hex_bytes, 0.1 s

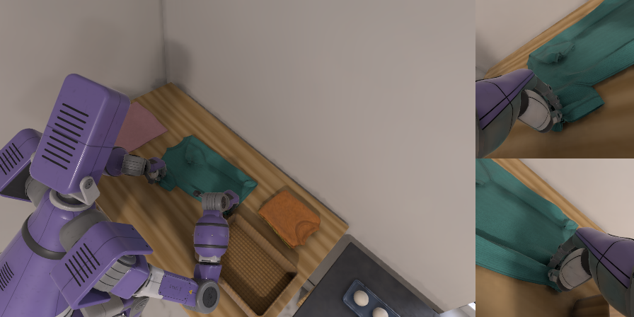R 91 1093 618, 0 100 0, 63 0 78, 0, tips 17 46 120, 22 58 125, 4 56 124, -12 55 122. L -196 1093 741, 0 100 1, -49 1 -87, 0, tips 18 -46 120, 23 -59 125, 4 -55 123, -13 -56 121. Base. Camera 1888, 10 77 63, 99 -13 0

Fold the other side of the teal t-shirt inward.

8038037F8800800800FFF8088107F38008008008067EE7FF800800800800800800800800800FFF800800800800800800800800800800814800800800800
